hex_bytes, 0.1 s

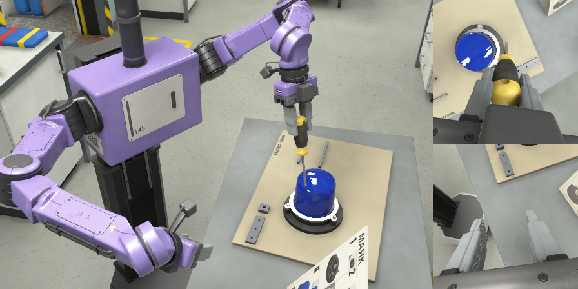R -69 783 660, 36 71 61, 86 0 -50, 50. L 181 675 931, 13 96 -25, -85 -2 -53, 32. Base. Camera 1864, -2 61 79, 100 3 0

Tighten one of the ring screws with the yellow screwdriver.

80080080080080080077E7F76F67FF8317766B2FFF800800800
